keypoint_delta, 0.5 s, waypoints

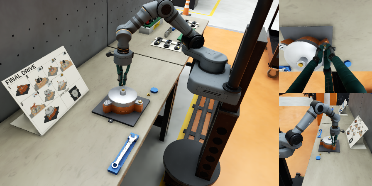R -48 722 1096, 0 100 -1, -32 1 95, 14. Base. Camera 818, 4 58 81, 100 -8 0

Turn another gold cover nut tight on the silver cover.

R499496499522501512481501491
